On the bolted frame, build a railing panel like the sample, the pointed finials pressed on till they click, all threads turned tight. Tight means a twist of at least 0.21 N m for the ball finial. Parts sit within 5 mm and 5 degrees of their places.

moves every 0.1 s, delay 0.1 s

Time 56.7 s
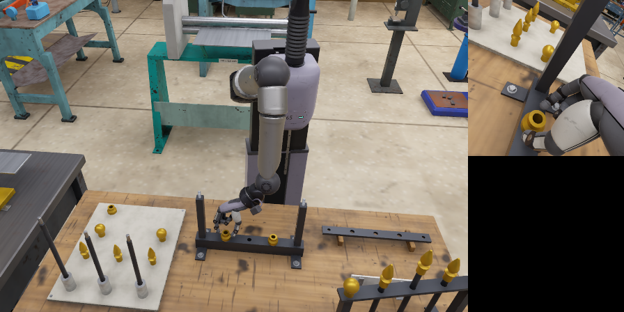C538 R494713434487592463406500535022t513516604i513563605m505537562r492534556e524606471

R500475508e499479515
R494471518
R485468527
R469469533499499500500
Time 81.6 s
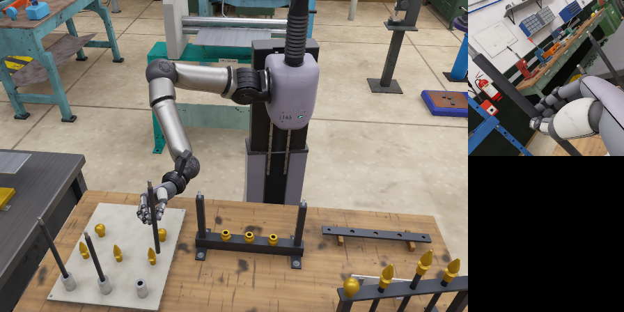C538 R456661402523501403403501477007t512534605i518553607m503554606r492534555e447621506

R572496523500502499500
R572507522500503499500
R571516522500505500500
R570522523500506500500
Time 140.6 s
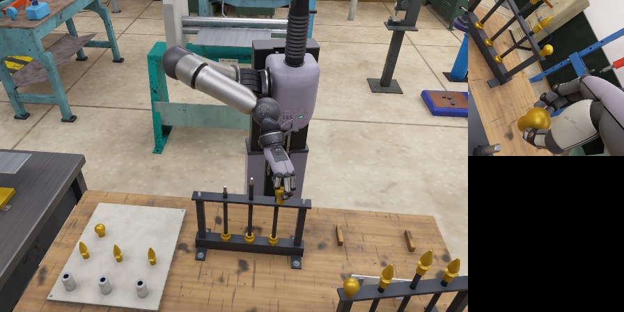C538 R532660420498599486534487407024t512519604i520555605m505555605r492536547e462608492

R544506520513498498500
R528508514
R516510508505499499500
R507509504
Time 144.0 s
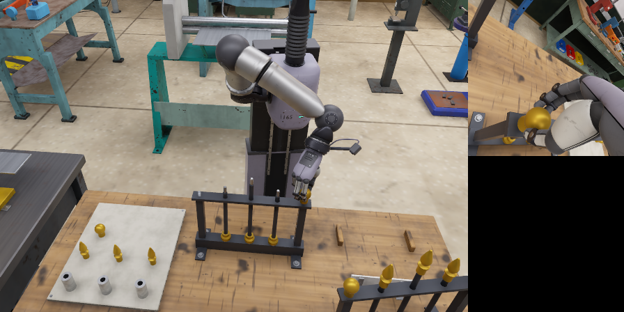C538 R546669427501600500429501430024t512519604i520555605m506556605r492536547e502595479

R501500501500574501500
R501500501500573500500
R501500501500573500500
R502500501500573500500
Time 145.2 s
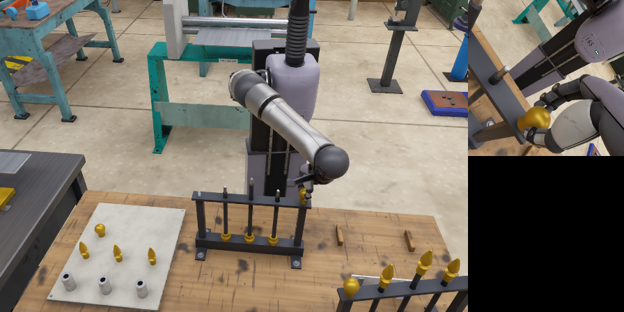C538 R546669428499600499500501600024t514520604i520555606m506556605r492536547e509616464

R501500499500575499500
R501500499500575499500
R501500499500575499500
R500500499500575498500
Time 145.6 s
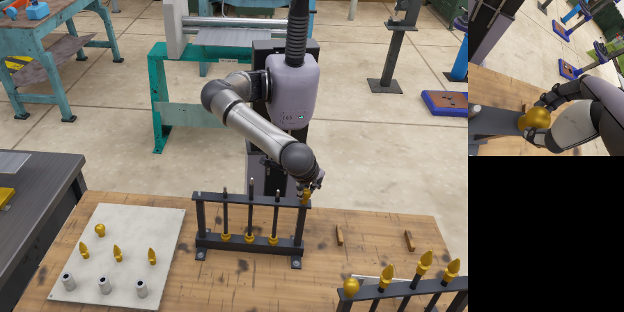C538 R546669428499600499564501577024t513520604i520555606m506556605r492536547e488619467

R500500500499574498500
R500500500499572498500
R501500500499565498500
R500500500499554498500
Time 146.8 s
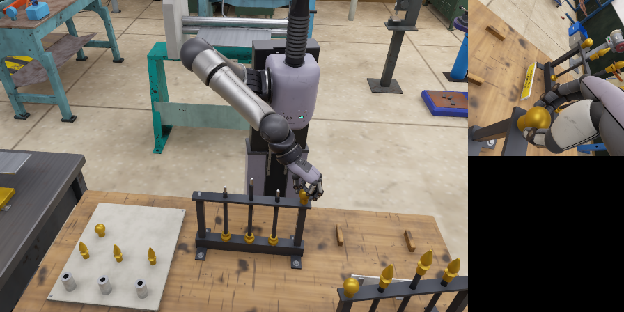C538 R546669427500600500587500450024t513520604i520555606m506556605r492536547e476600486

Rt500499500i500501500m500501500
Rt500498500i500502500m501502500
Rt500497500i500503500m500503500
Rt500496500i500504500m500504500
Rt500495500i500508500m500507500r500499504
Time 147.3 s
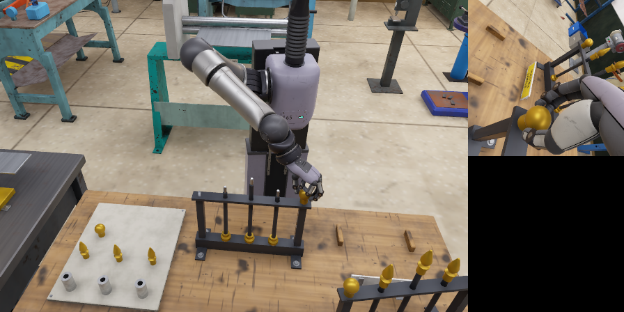C538 R546669427500600500587500450028t513518604i520558606m506558606r492536547e476600486

Rt500498500i500506500m500505500
Ri500503500r500500505
Rr500499505
R501499501500498500500
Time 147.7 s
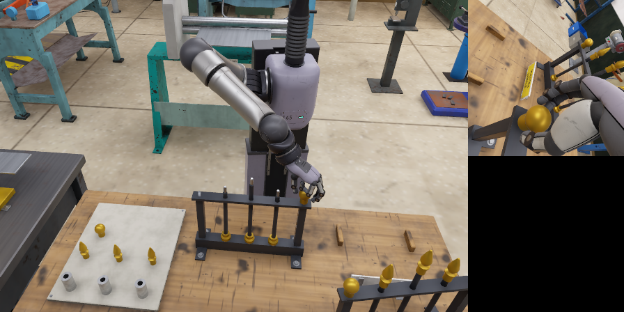C538 R546669427500600499587500450038t513514604i520565606m506565606r492535551e476600486

R502499501500486500500t499500500r500499503
R502500501500472500500
R501500501500454500500
R500500500501440500500
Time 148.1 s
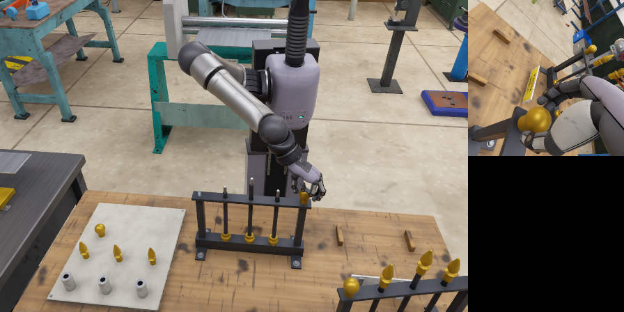C538 R546669427500600499590500456038t513514604i520564606m506565606r492534555e474603484

R500499500500430500500e514549460
R500499501500425500500
R500499502500424499500
R500499502501424499500
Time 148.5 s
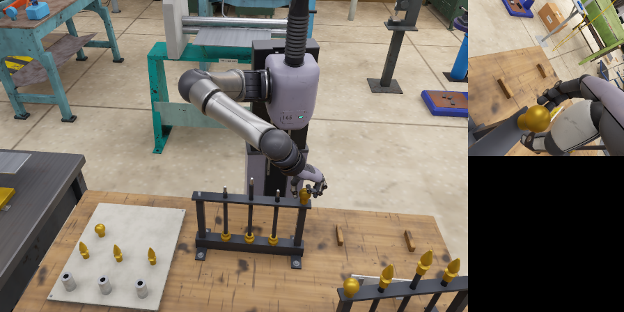C538 R546669427499600499596501527038t512514604i520564606m506565606r492534555e476618473

R500499502501424499500
R500499502501423500500
R500499502501423501500
R501499502500423501500e561489496
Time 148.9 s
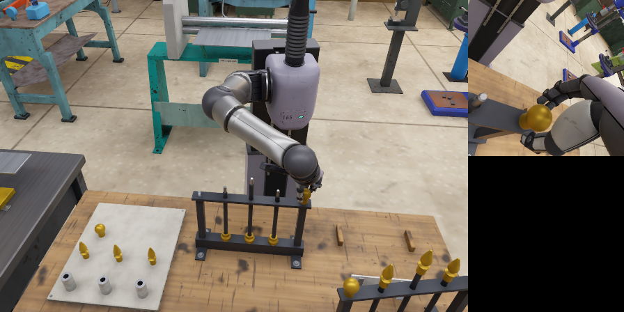C538 R546669427501600499546501589038t512514604i520564606m506565606r492534555e493624463

R501498501500424501500e559473506
R500497501500424501500e549466512
R499497501500424501500
R499498500500424501500e523465518
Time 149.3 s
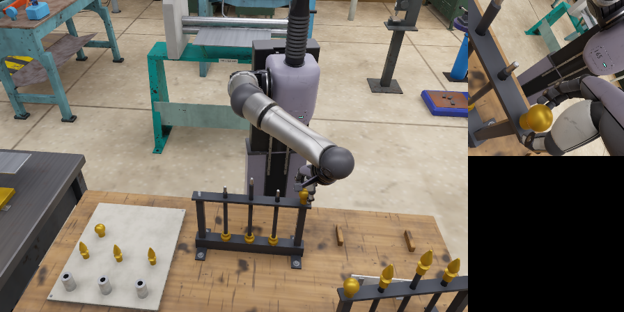C538 R546670427501600499476501597038t512514604i520564606m506565606r492534555e511619463

R499498499500424501500e516460523
R499498499500424501500
R500498500500424501500e492463524
R500499501501424501500
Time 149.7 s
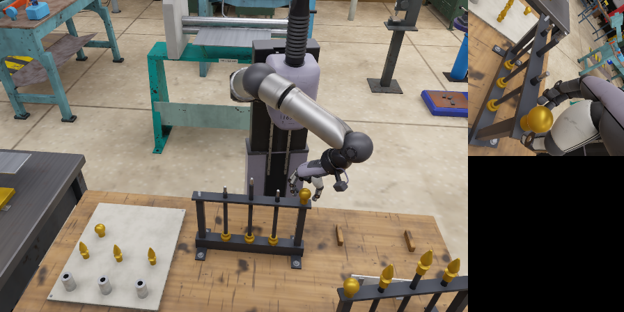C538 R546669426501600499409501541038t512514604i520564606m506565606r492534555e517608469

R500499500500424501500
R501499501500424501500
R502499501500424501500
R503499502500424501500
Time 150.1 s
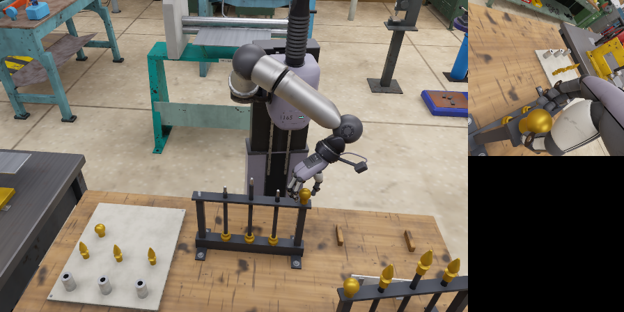C538 R546669426500600500404500471038t512514604i520564606m506565606r492534555e508599475

R503499502500424500500
R503499502500424500500
R502499502500424500500
R502499502499425500500
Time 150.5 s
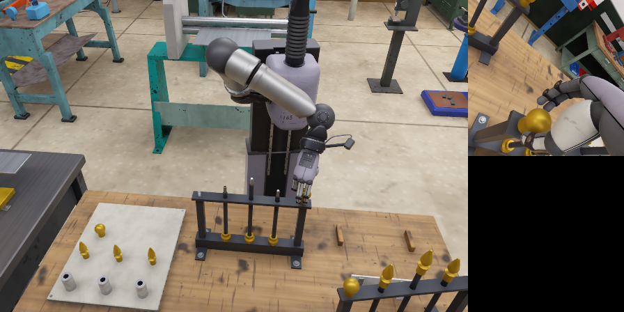C538 R546669426500600501465501406038t512514604i520564606m506565606r492534555e490598480

R502499502499433500500
R502498501498444500500
R502498501498463500500
hold
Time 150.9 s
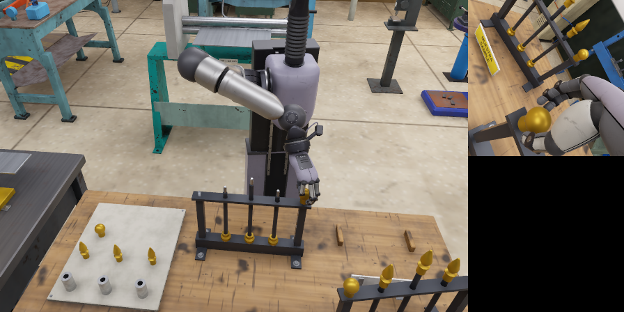C538 R546669427500600501531501405038t512514604i520564606m506565606r492534555e473606483

hold
R501500500500497500500
hold
hold
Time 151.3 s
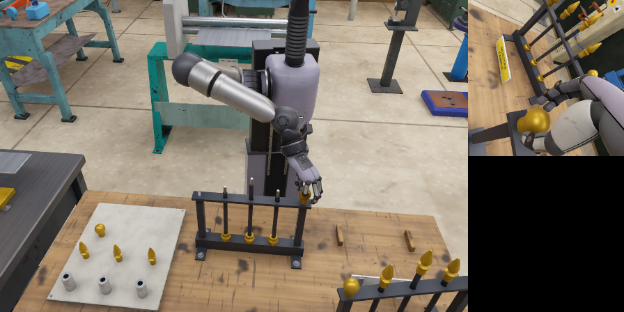C538 R547669427500600499554499416038t512514604i520564606m506565606r492534555e470608483

hold
R501499501t500504500i500494499m499495499
Rt500505500i500493499
Rm499495500
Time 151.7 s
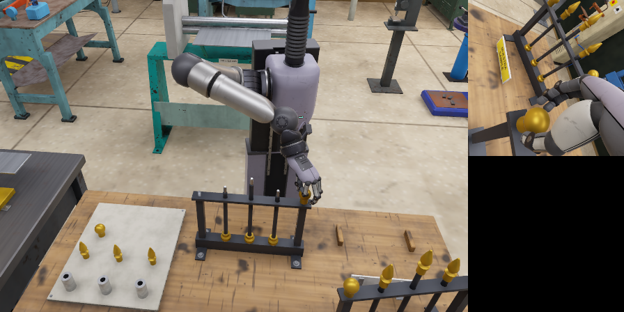C538 R547669427500600499554499416037t512514604i520563606m506564605r492534555e470609483

Rt500499500i500495500m500496500
Ri500496500m500496500
Ri500496500m500495500
Ri500501500m500496500
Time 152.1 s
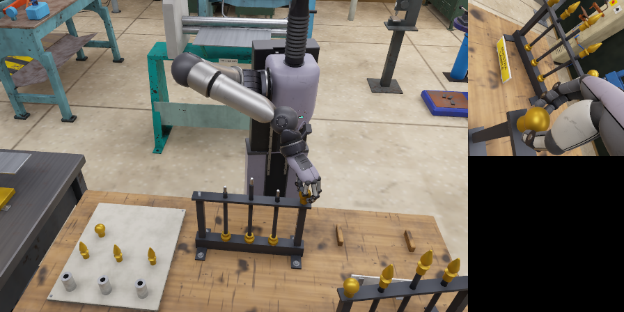C538 R546669427500600499554499416029t512515604i520556605m505557605r492534555e470609483

Ri500501500m500496500
Rt501502500i500499500m501500500
Rt501508499i499496499m500497499r500500499
Rt501511498i499494499m500496498r500500497
Rt501509498i499496499
R501499501500502500500t501510498i499495499
R501500501501514500500t501511498i499494498m500495498r500500498
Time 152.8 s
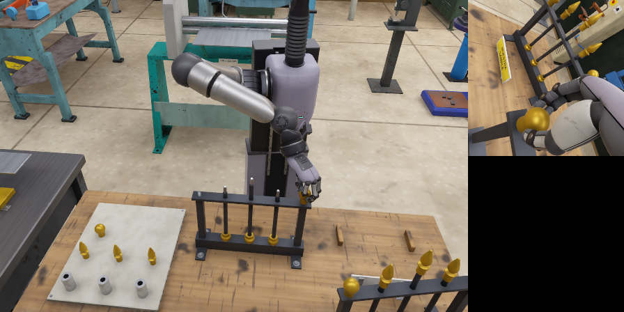C538 R546669427500600499554499416025t512517604i520555605m505555605r492534553e470609483

R501500500501528500500r500500498
R501500500501547500500r500500498
R500499500500561501500r500500498
R500499500499570501500t502512498r500500498
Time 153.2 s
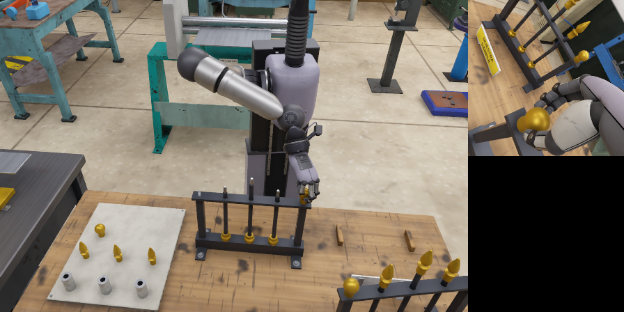C538 R546669427500600501525501403025t512518604i520555605m506555605r492534550e474605483

R499499500499574501500t502514498i499493499m499494498r500500498
R499499500498576501500t502515496i499493498m499493497r500501498
R499499500498576500500t502516496i499492498
R499500501499576501500
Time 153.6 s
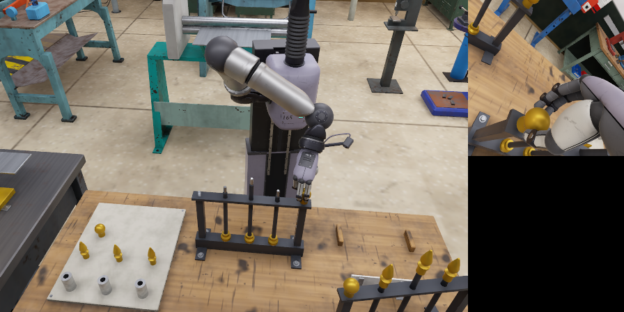C538 R546669426500600501450501414024t512518604i520554605m505554605r492535548e493597480

R499500501499576501500i499493498r500501499
R499500502500576501500
R499500502500576500500
R500500502500576500500
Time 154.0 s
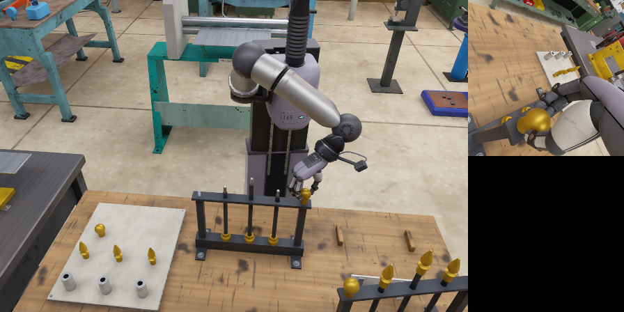C538 R545669427500600500405500468024t511517604i520554605m505554604r492536547e510599475

R500500502500576500500
R500500502500576500500
R500500502500576500500
R501499502500576500500t504516497m500493498
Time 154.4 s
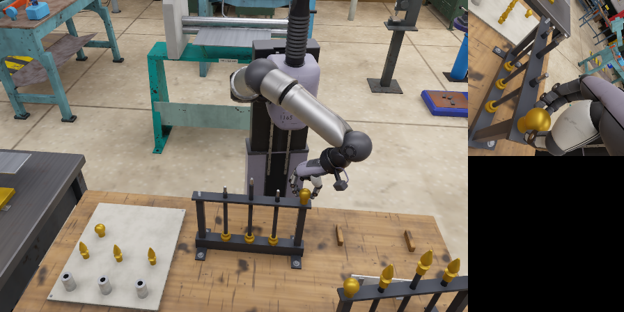C538 R545669427501600500417501556024t511518604i520554605m505555604r492536547e518607470

R501499502500576500500
R501500502500576500500e464517488
R501500502501576500500e448518490
R501500501501577500500e434520494
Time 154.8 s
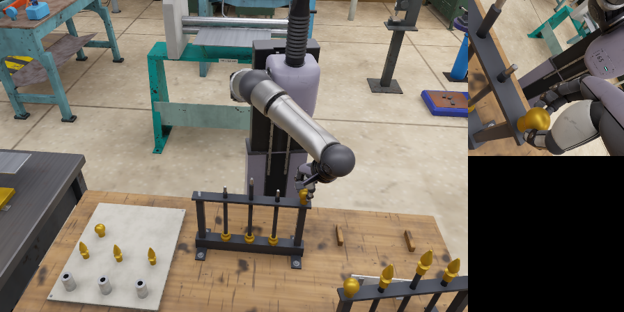C538 R546669428500600499483501599024t512518604i520555605m505555605r492536547e514613466

R501500501501577500500e427520501
R502500501501577500500e424519509
R502499500500577499500
R502499500500577499500
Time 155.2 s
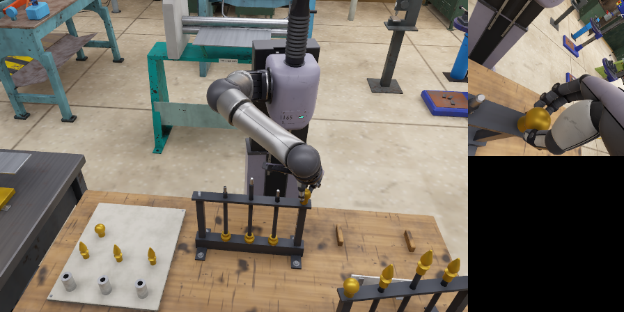C538 R546669428499600500560501580024t512518604i520554605m505555605r492536547e494618465

R502499500500577499500
R502500500499577499500
R502500499499575498500
R501499500499567498500
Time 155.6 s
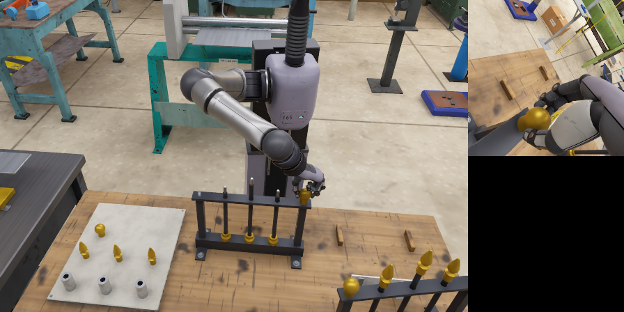C538 R547669427498600500600502510024t512518604i520555605m505555605r492536547e476615474

R501499500499556498500
R501499500499537498500
hold
hold
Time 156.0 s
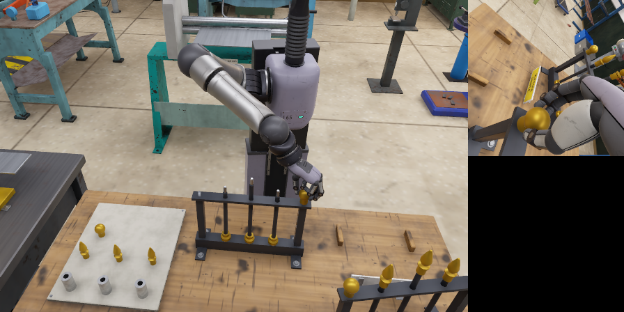C538 R547669427500600500589500454024t512518604i520555605m505555605r492536547e474603484

R501500501500503500500
R501500501
hold
hold
hold
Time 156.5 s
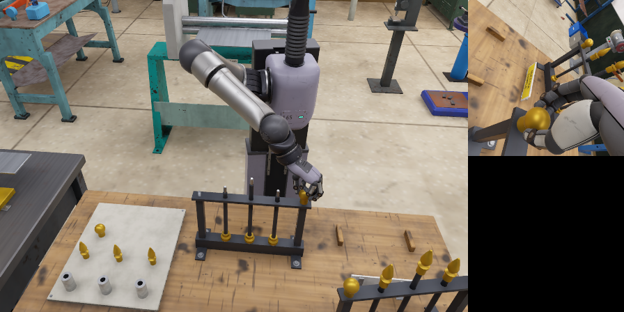C538 R547669427500600500587500450024t512518604i520555605m505555605r492536547e475601485

hold
Rt501508499i499496499m500496499
Rt499500500i500499500m500499500
Rt500498500i500502500m500502500
Rt500497500i500503500m500503500
Rt501497500i500504500m500504500
Rt501496500i500507500m500508500r500499502
Rt501499500m500506500r500499504
Rr500498506
